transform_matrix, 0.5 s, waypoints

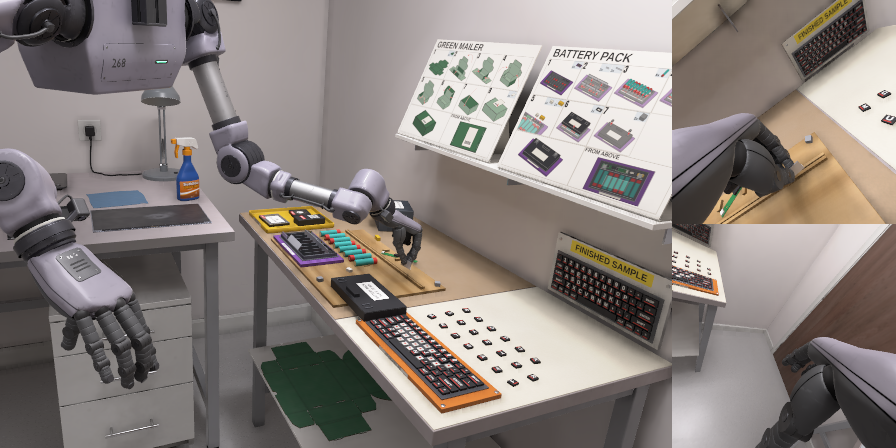R 419 -479 216, 0 0 -100, 100 0 0, 96, tips 15 -12 123, 26 105 124, 5 106 125, -16 106 122, -40 102 103. L 568 366 70, 7 4 -100, -68 -73 -7, 0, tips 15 -42 124, 21 -54 125, 5 -52 125, -12 -41 57, -27 -39 53. Base. Camera 879 -929 593, -35 88 -32, 92 38 6
right matrix: 0.000 1.000 0.000 0.419 1.000 0.000 0.001 -0.479 0.001 0.000 -1.000 0.216; gripper: 0.096; thumb: 0.015 -0.012 0.123; index: 0.026 0.105 0.124; middle: 0.005 0.106 0.125; ring: -0.016 0.106 0.122; little: -0.040 0.102 0.103
left matrix: 0.733 -0.677 0.067 0.568 -0.680 -0.732 0.037 0.366 0.025 -0.073 -0.997 0.070; gripper: 0.000; thumb: 0.015 -0.042 0.124; index: 0.021 -0.054 0.125; middle: 0.005 -0.052 0.125; ring: -0.012 -0.041 0.057; little: -0.027 -0.039 0.053
base: 0.000 0.000 0.000

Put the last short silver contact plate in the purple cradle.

right matrix: 0.000 1.000 0.000 0.419 1.000 0.000 0.000 -0.479 0.000 0.000 -1.000 0.216
left matrix: 0.710 -0.695 0.116 0.450 -0.698 -0.716 -0.021 0.366 0.098 -0.066 -0.993 0.073; thumb: 0.018 -0.062 0.116; index: 0.020 -0.043 0.120; middle: 0.005 -0.040 0.119; ring: -0.012 -0.043 0.056; little: -0.027 -0.039 0.051
